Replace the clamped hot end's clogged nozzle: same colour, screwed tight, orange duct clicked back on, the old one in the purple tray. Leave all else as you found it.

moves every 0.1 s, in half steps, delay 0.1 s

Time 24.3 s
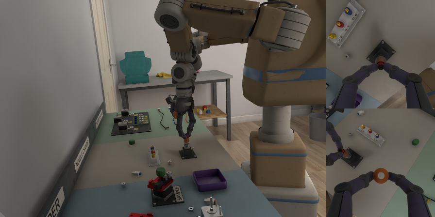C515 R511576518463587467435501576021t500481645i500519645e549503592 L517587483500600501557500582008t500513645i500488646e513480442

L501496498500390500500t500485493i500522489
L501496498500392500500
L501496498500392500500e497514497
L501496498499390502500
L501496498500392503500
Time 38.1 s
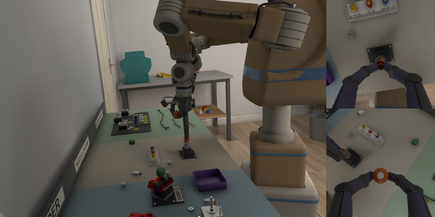C515 R511576518463587467435501576021t500481645i500519645e549503592 L517587483500600500495500600008t500513645i500488646e512483440

L501496498500390500500
L503496497502392501500
L503496497502390501500
L503496497500390500500e497512495
L503496497500392500500
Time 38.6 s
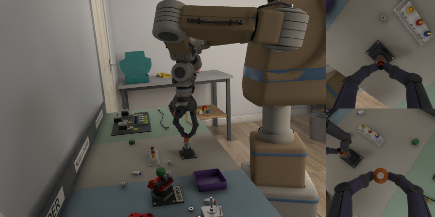C515 R511576518463587467435501576021t500481645i500519645e549503592 L517587484500600501413499549008t500513645i500488646e510489438

L503496497500390500500
L503496497500388500500
L503496497500392500500e498510499
L504496495500390500500e500498500
L504496495500390500500
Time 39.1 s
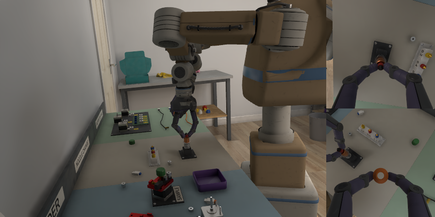C515 R511576518463587467435501576021t500481645i500519645e549503592 L517587484500600500411500455008t500513645i500488646e509493437

L504496495500392500500e500498500
L504496495500390500500e502494504
L505496497500392500500
L505496497501390498500e501504498
L504496498503390500500e500496497
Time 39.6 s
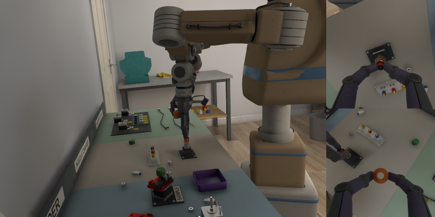C515 R511576518463587467435501576021t500481645i500519645e549503592 L517587484499600500489500401008t500513645i500488646e509492437

L504496498500394500500t500488495i500518492
L504496498500406500500t500496499i500506498
L506496499500426500500t500501500i500499500
L506498499500456500500t500503500i500497500
L504498498t500505500i500496500
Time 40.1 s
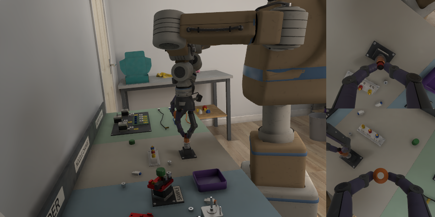C515 R511576518463587467435501576021t500481645i500519645e549503592 L517586483500600500569500428010t500513646i500486647e509494436

Lt500504500
Lt500502500
Li500498500
Lt500501500
L502498501500506500500
L503498500500528500500e502490504
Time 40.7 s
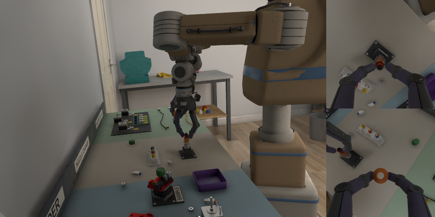C515 R511576518463587467435501576021t500481645i500519645e549503592 L517587483500600500574500433020t500518646i500482647e509495436

L503496500500556500500
L501496498500584500500
L501496498500600500500
L503498500500608500500e503480505
L503498500500608500500
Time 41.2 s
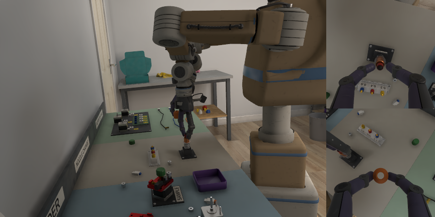C515 R511576518463587467435501576021t500481645i500519645e549503592 L517586483500600500527500404021t500519646i500481647e509492437

L501498498500610500500
L501498498500610500500
L503498500500610500500e507480514
L503496500497610500500
L501496498499608502500
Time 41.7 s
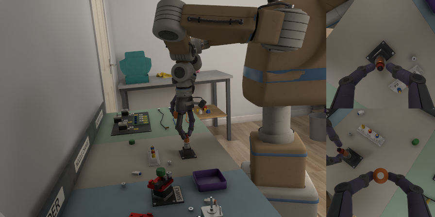C515 R511576518463587467435501576021t500481645i500519645e549503592 L517587483500600501434500425021t500519646i500481647e511487439

L501498498500610500500
L501498498500608500500
L503498500498610499500e507482511
L503496500500610500500
L503496500500608500500
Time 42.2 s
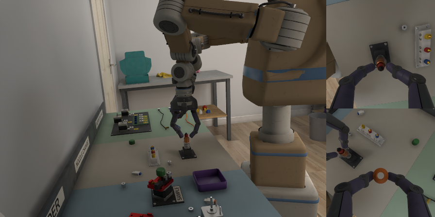C515 R511576518463587467435501576021t500481645i500519645e549503592 L517587483500600500401500514021t500519646i500481647e512482441

L501498498499608502500e510482516
L501498498500612500500
L503496500500608500500e503496505
L503496500500610500500
L501498498500610500500e500502500
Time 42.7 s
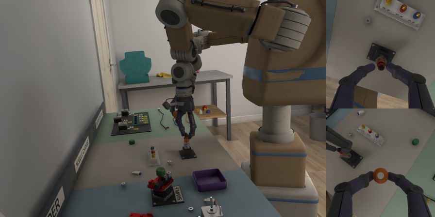C515 R511576518463587467435501576021t500481645i500519645e549503592 L517586483500600500457500590021t500519646i500481647e514478444

L501498498500610500500e498504499
L501498498500610500500
L501498498500612500500e498502499
L503498500499608502500
L502498501500606500500t500496501i500506500e497508497
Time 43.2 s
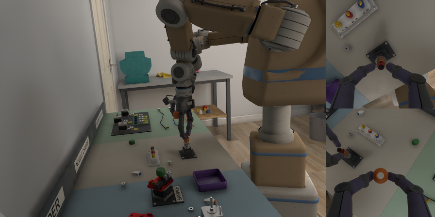C515 R511576518463587467435501576021t500481645i500519645e549503592 L517587483500600500553500585021t500519646i500481647e514477444

L500496500500594500500
L501496498500574500500t500495500i500506500
L503496497500544500500t500494500i500506500
L503498500500516500500t500496499i500501499
Lt500494497i500510495
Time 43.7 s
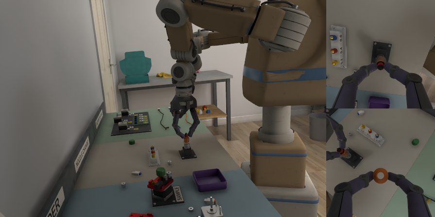C515 R511576518463587467435501576021t500481645i500519645e549503592 L517586483500600500596500528011t500514647i500486648e515477444

Lt500488494i500519491
L501498498500494500500t500484492i500526487
L501496498500470500500i500525488
L503496500500442500500i500524488
L503496500502418501500
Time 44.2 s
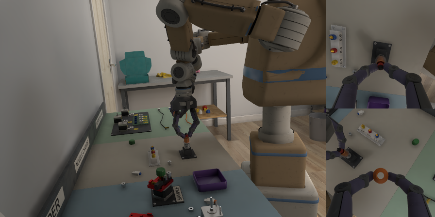C515 R511576518463587467435501576021t500481645i500519645e549503592 L517587483500600500594500535008t500513646i500488646e514477444

L503496500502400501500
L501496498500392500500
L501496498500390500500
L501496498500390500500
L501496498500390500500
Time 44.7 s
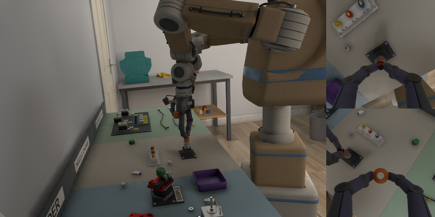C515 R511576518463587467435501576021t500481645i500519645e549503592 L517587483500600500533500594008t500513646i500488646e512482441

L501496498500392500500
L501498498502392501500e495516493
L501496498500392503500
L501496498500390500500
L503498497500390500500
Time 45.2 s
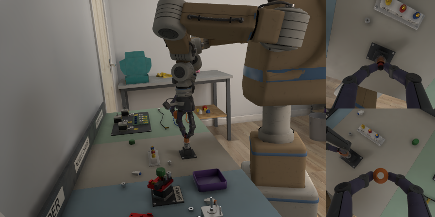C515 R511576518463587467435501576021t500481645i500519645e549503592 L517586484499600500439499579008t500513646i500488646e510487439

L503496497500392500500
L503496497500390500500
L503496497500392500500e497512495
L503496497500390500500
L503498497500390500500e500496500
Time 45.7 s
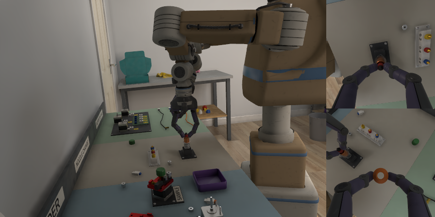C515 R511576518463587467435501576021t500481645i500519645e549503592 L517586484500600500400500493008t500513646i500488646e509492437

L503498497502392501500
L504496498500390500500e498500499
L503496497500390500500e502498504
L504496498500390500500
L504496498500390500500e498498499
